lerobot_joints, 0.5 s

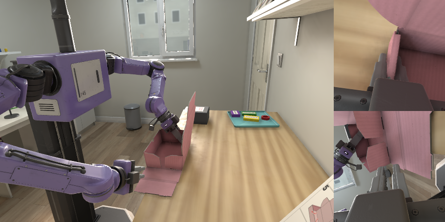R joints 64 82 78 112 -11 -43 -14, 404 -205 875, 17 88 -45, 0 -46 -89, 15. L joints 77 43 71 118 -129 -81 117, 497 120 847, 60 -1 -80, -2 -100 0, 13. Torso joints 781. Base. Camera 658 -762 1305, -24 91 -33, 97 24 -5
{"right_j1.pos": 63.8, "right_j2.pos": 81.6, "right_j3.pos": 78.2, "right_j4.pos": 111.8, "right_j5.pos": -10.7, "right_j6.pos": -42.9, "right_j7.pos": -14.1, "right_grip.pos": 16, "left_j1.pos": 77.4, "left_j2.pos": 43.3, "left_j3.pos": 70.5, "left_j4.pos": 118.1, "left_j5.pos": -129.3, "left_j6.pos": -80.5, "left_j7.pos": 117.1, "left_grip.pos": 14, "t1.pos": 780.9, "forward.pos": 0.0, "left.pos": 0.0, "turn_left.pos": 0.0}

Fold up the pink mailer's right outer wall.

{"right_j1.pos": 45.2, "right_j2.pos": 71.0, "right_j3.pos": 79.8, "right_j4.pos": 94.9, "right_j5.pos": 23.4, "right_j6.pos": -60.9, "right_j7.pos": -42.6, "right_grip.pos": 16, "left_j1.pos": 77.0, "left_j2.pos": 43.0, "left_j3.pos": 70.4, "left_j4.pos": 117.8, "left_j5.pos": -130.5, "left_j6.pos": -80.8, "left_j7.pos": 118.0, "left_grip.pos": 5, "t1.pos": 779.7, "forward.pos": 0.0, "left.pos": 0.0, "turn_left.pos": 0.0}
